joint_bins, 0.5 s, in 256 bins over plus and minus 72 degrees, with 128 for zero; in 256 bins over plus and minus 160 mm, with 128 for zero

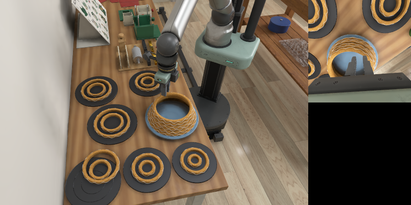R joints 12 36 13 83 -8 61 -90, 625 -35 934, 1 0 -100, -100 -3 -1, 17. Torso joints 460. Camera 1236 255 1621, -58 -33 -75, -49 87 0

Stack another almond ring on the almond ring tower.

131 157 119 80 132 147 144 40 128
